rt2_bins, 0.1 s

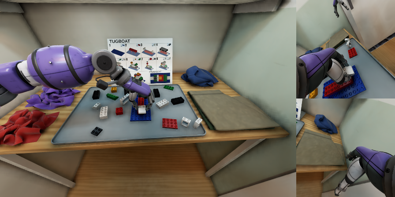R 513 -335 165, 0 0 -100, 99 -14 0, 96, tips 15 -12 123, 21 106 124, 4 106 125, -13 107 122. L 480 163 70, 1 -1 -100, -42 91 -1, 25, tips 15 -27 124, 23 -67 125, 7 -67 125, -10 -42 56. Base. Head 21 39. Camera 204 30 369, 72 27 -63, 35 -94 0

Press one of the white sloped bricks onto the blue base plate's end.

0 128 128 128 128 128 128 0 128 128 128 128 128 128 128 128 128 128 128 128 127 129 125 128 128 126 227 128 128 128 128 128 128 128 128 128 128 128 128 128 128 128 128 128
